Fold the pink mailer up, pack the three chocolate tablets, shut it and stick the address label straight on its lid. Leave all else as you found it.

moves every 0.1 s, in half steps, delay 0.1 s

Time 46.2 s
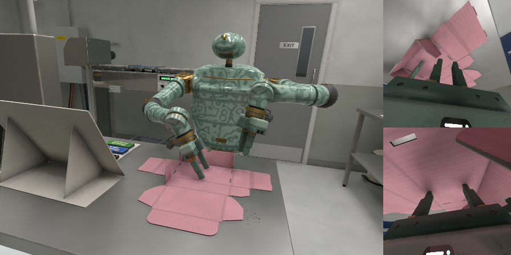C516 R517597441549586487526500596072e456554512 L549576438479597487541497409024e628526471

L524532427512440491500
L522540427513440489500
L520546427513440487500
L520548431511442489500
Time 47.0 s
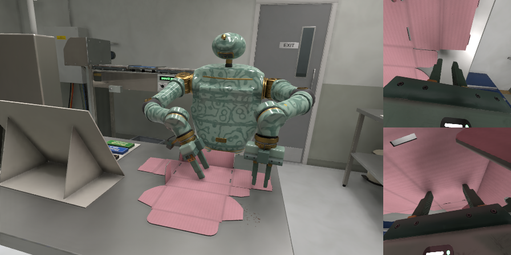C516 R517597441549586487526500596072e456554512 L557593411498600496593500463024e605532468

L500528496
L500526498
hold
hold
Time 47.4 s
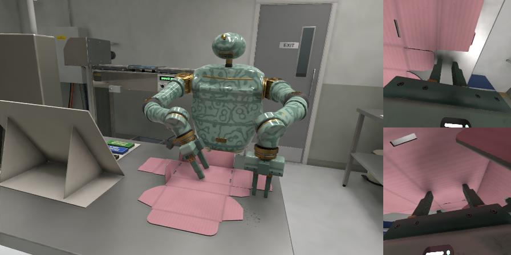C516 R517597441549586487526500596072e456554512 L557599409499600496594499465024e602535468

L498506500500498500500
L496502502
L486502507500498500500
L477500513
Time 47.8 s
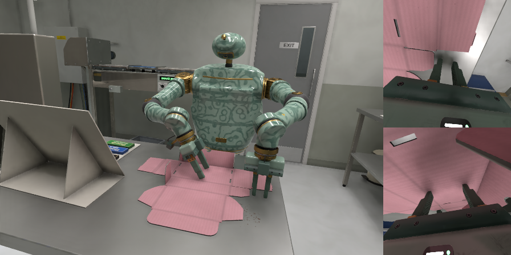C516 R517597441549586487526500596072e456554512 L557599409499600496594499466024e602535468

L481500511
hold
hold
L492498504
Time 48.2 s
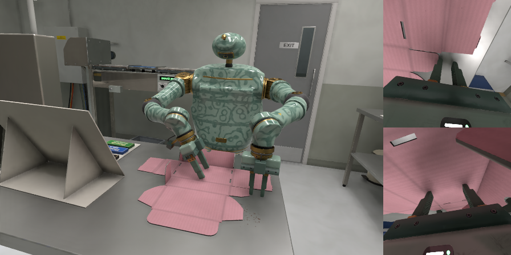C516 R517597441549586487526500596072e456554512 L555599411500600495595499468023e602535468

L492496504500502502500
L492492504486502505500
L492490504472502509500e570478498
L492488504465500512500
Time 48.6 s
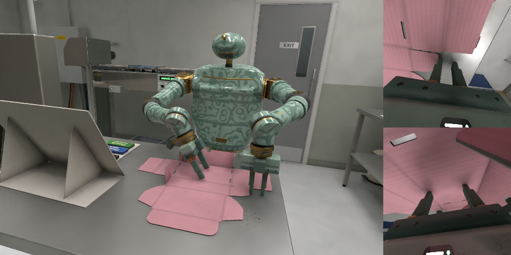C516 R517597441549586487527500596072e456554512 L555598411499600490595497468023e605534468

L492488506467496514500
L491486510475488515500
L489484511485482515500
L486478509493488510500
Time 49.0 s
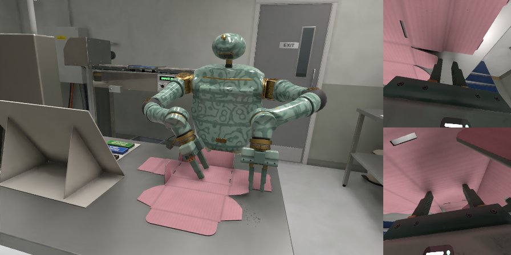C516 R517597441549586487527500596072e456554512 L554595411493594466596498473023e618530468

L480470507500500504500
L474468509504508500500
L470472508508508496500
L457478510516504495500
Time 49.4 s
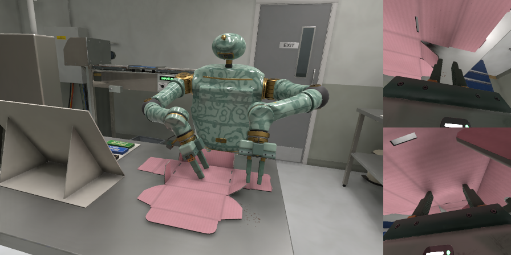C516 R517597441549586487527500596072e456554512 L552589412491592463597500477023e619527469

L443484513522502495500
L435498515524502495500
L437510515520502495500
L443524513512500497500
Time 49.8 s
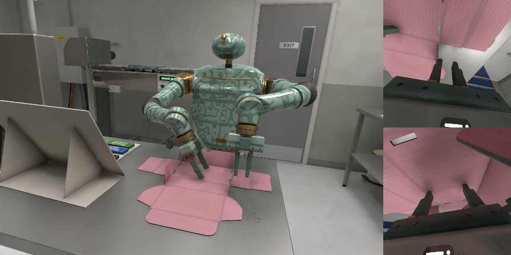C516 R517597441549586487527500596072e456554512 L541586415494597476597500475024e605526468

L449534511
L462546508
L474552505
L486536501
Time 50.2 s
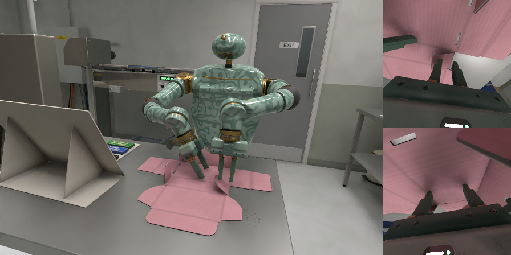C516 R517597441549586487527500596072e456554512 L530592418496598481597500475024e592530469

hold
L500506498
hold
L500502498
L502482496
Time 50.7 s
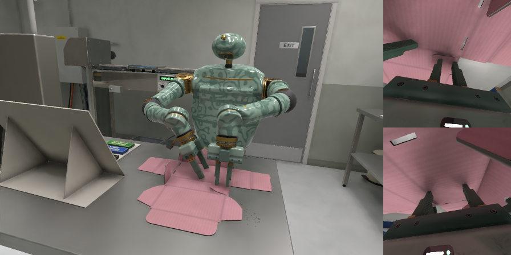C516 R517597441549586487527500596072e456554512 L529597419495598481597500475024e590533470

L506458496
L516440495e520458497
L528434495
L538428494
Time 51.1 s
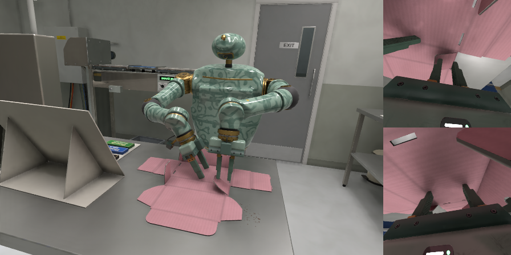C516 R517597441549586487527500596072e456554512 L530589418495598481597500475024e592528469

L540432494
L526456495
hold
hold
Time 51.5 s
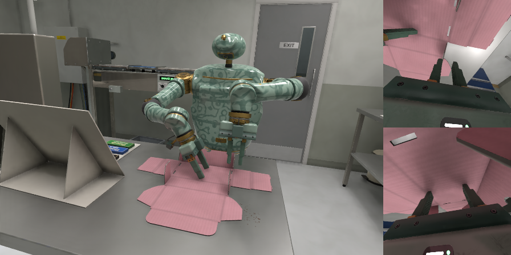C516 R517597441549586487527500596072e456554512 L537576418495598481597500475024e600520469

L500502498
hold
hold
L502502498
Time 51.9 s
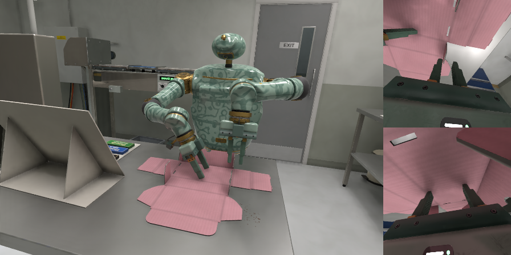C516 R517597441549586487527500596072e456554512 L537576418495598481597500475024e600520469

hold
hold
hold
L498504498500526496540
L496506498502552492540
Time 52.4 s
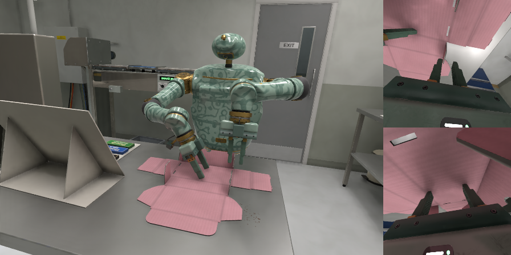C516 R517597441549586487527500596072e456554512 L537576418495598481596499473024e600520469

L496506498502562492540
L496506498502562492540
L498506500500562492540
L496506500500562492515
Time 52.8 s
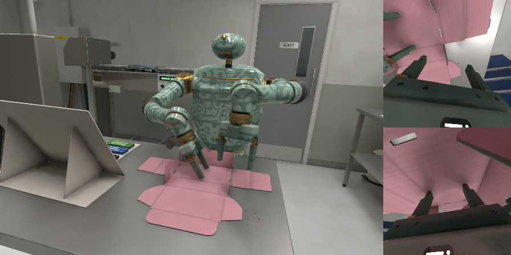C516 R517597441549586487527500596072e456554512 L536577418494599485575495434106e599524468

L498506500503562490500
L496506498503562490500
L496506498500562492500
L496506500500562492500
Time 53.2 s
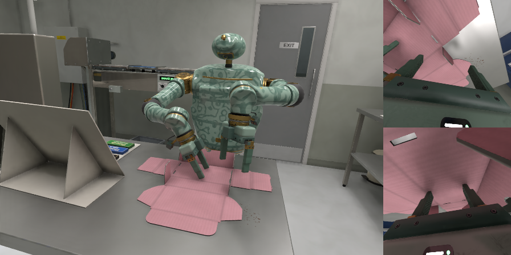C516 R517597441549586487527500596072e456554512 L536578418495599489537492407110e596527469

L498506500501562490500e482502503
L498506498501560490500
L498512498502556492500
L498522498502548494500
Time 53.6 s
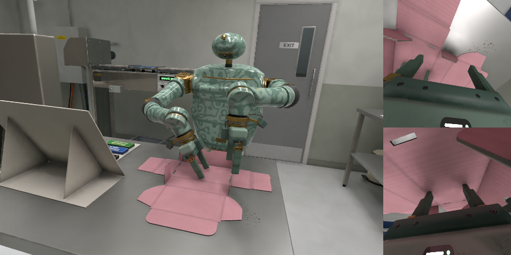C516 R517597441549586487527500596072e456554512 L535579418497600492492492401110e592528469

L498540498500530496500
L500558498
L502570498
L502566498
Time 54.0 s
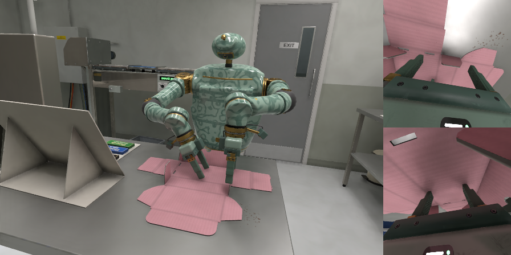C516 R517597441549586487527500596072e456554512 L535589418498600493474493404110e590533470

L500540498
L500514498500500500500
L500502498
hold
L500502500
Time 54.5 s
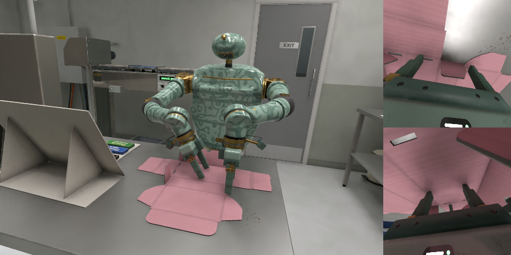C516 R517597441549586487527500596072e456554512 L535596418498600493474493404110e590538470

L502500508
L505498516
L507488514504500498500
L503478510508500498500
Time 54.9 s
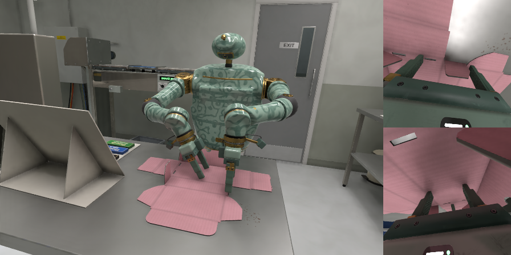C516 R517597441549586487527500596072e456554512 L535595420498600493474493404110e592538470

L501470512512500497500
L505466516514500497500
L507464522518500495500
L509466528518500495500
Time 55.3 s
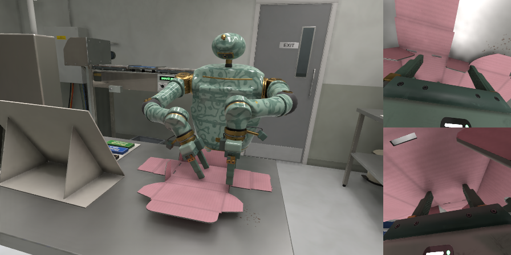C516 R517597441549586487527500596072e456554512 L536588423500600501474501403110e591535470

L508472536514500497500
L510480541510500497500
L512490545508500498500e532486492
L514500547
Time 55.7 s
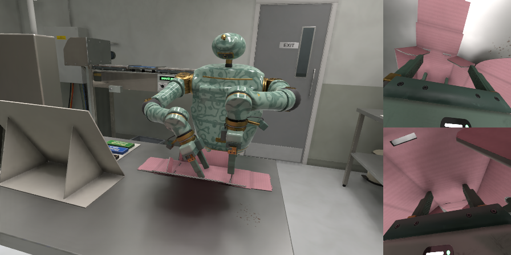C516 R517597441549586487526500596072e456554512 L538582430503600508475508404110e594531469

L514508545
L512516541
L509522526504500498500
L505526512500502500500
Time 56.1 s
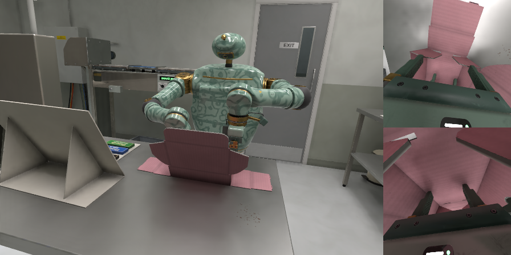C516 R517597441549586487526500596072e456554512 L540581438502600507474507404110e603529468

L502528504498502500500
L502528502500500500500
L502526502
L502526502508500498500
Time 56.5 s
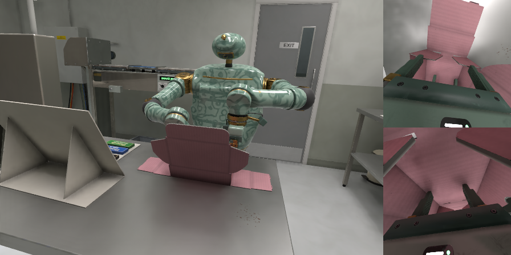C516 R517597441549586487526500596072e456554512 L540582439500600500474500403110e606530468

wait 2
L502528500508500498460
L502530498506500498460
L502534498504500498460
L502530496502500500470
